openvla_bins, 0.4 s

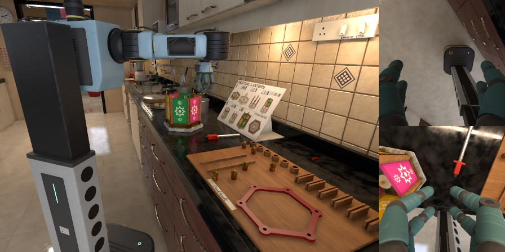R 74 -188 1046, 0 94 33, 51 29 -81, 23, tips 19 -20 131, 19 20 131, -19 20 131, -19 -20 132. L -546 -346 1172, 0 95 32, 95 11 -30, 112, tips 19 66 131, 19 -66 131, -19 -66 131, -19 66 131. Base. Camera 415, 1 -95 -32

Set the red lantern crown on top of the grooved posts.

158 181 63 127 154 139 53 128 128 128 128 128 128 128 128 128 128 128 128 128 128 128 128 128 128 255 128 128 128 128 128 128 128 128 128 128 128 128 128 128 128
